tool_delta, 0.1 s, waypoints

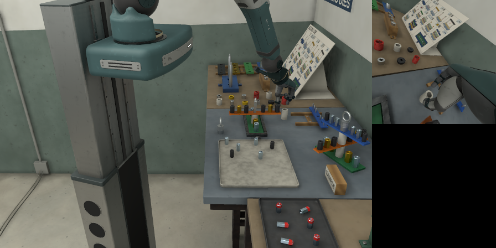R 380 590 1301, -5 99 9, 87 1 49, 20, tips 15 22 124, 15 71 125, 7 43 74. Base. Camera 662, -2 46 89, 100 4 0

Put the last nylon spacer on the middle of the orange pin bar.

R486505505499500501501t500500500i500500500m500500500 B500500500
